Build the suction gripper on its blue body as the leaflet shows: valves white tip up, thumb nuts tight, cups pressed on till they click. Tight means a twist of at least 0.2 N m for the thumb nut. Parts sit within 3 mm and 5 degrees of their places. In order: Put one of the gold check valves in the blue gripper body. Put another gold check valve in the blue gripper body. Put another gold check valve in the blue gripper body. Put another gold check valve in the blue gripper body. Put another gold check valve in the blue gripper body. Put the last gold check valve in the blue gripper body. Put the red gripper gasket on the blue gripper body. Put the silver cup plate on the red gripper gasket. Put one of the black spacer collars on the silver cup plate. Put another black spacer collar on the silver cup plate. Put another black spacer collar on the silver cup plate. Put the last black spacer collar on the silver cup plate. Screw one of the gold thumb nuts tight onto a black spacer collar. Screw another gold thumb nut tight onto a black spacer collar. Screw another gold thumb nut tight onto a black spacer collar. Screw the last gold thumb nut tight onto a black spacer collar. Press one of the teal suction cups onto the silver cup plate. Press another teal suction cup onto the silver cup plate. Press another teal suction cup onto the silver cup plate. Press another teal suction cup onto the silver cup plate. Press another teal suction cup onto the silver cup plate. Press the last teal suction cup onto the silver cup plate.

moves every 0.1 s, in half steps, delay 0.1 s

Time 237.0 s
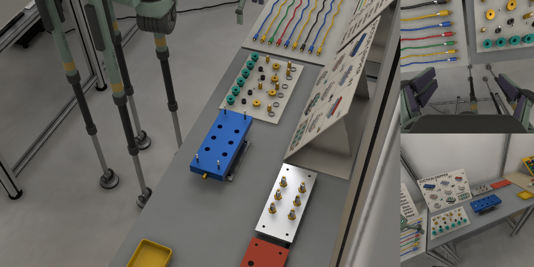C549 R521757610500600500447500415120e476726682

hold
B500499500
B501496500
B502491500
B503486500
B504482500
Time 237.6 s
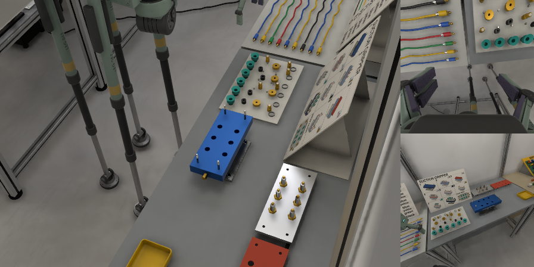C549 R520757607500600500447500415120e475726679

B504478500
B505474500
B506471500
B507468500
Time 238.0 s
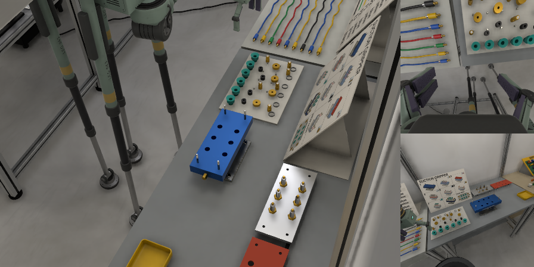C549 R516757597500600500447500415120e471726669

B507465500
B508462500
B508460500
B509459501
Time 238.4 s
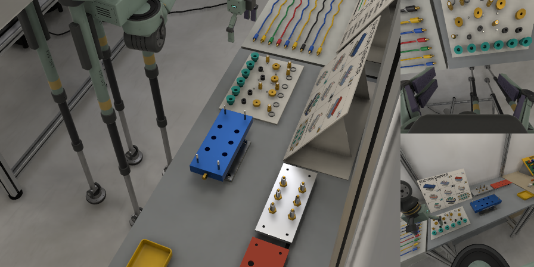C549 R511757582500600500447500415120e465726653

B509458501
B509457500
B509456500
B509456500
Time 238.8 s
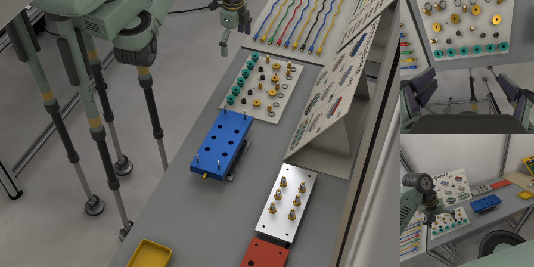C549 R504757565500600500447500415120e459726635

B509457500
B508458500
B508459500
B508462500
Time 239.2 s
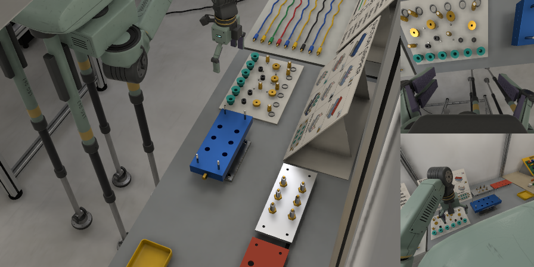C549 R498757547500600500448500415120e452726618

B508464500
B507466500
B506471500
B505474501
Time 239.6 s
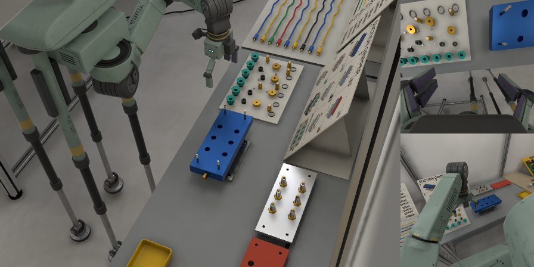C549 R492757532500600500448500415120e447726604

B505477501
B504481500
B503485500
B502490500
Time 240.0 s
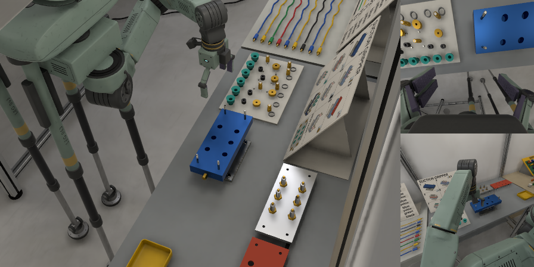C549 R489757523500600500448500415120e444726595

B501494500
hold
hold
hold
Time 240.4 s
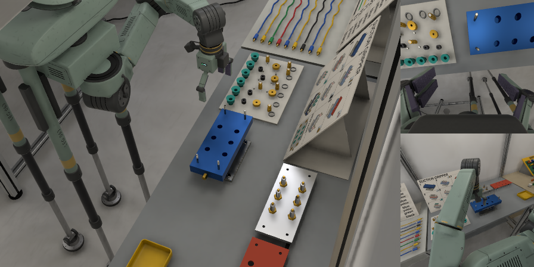C549 R488757521500600500448500415120e444726594

hold
hold
R506486500500500500460e490472495
R518474502500498500460e486452491
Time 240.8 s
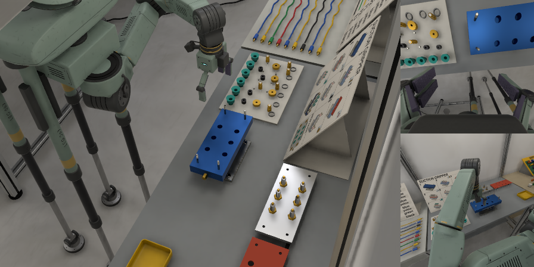C549 R489756521500600500448500415119e443724594

R544484506500494500460e505468487
R572504510500490500460e528488483
R592524511500488500460
R597536511500486500460
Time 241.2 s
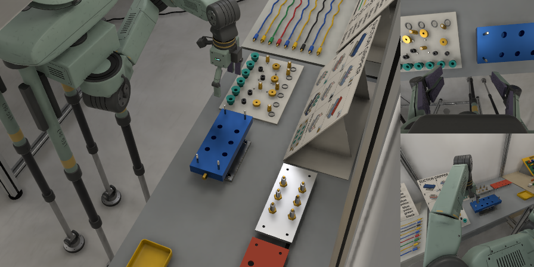C549 R503756523499600500453500412090e448720590

R593550510500488497460
R587558510500488497460
R577558510500488497460
R566552507500490497460
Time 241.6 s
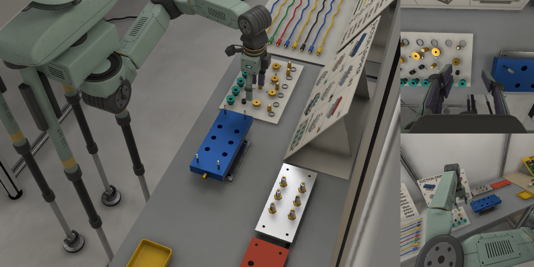C549 R522767525499600500462499408053e458725586

R554548505500492497468
R539540505501494499500
R522530504501496499500
R508520500
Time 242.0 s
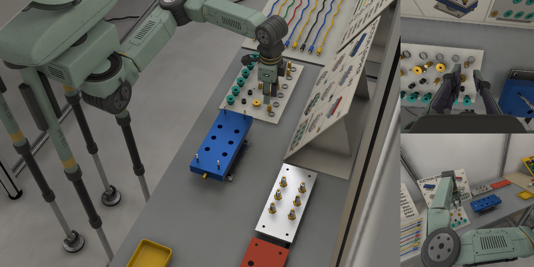C549 R530776526499600500466500406021e463729584

R503510500
R501506499
hold
hold
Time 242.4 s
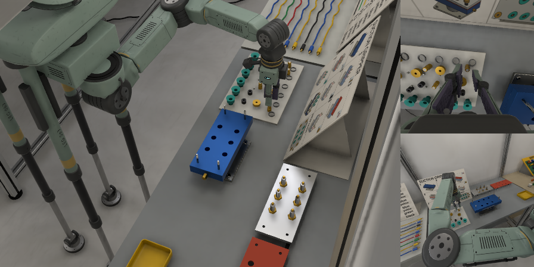C549 R531778526500600500466500406021e463730584

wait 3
R499510501
R497520500
R499526499
R500524500
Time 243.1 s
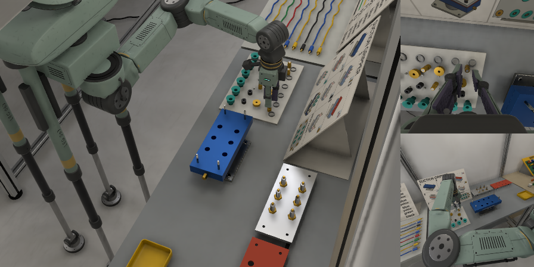C549 R531780526500600500466500406021e463732585

R500520500
R500514500
hold
R500502500
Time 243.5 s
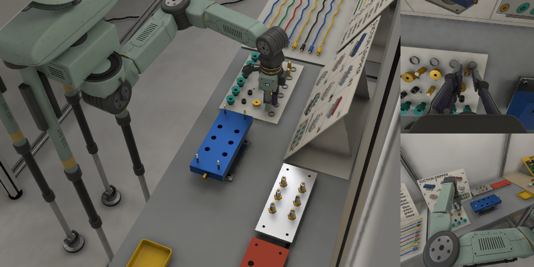C549 R531784526500600500466500406021e463733585

R500500500500500500479
hold
hold
hold
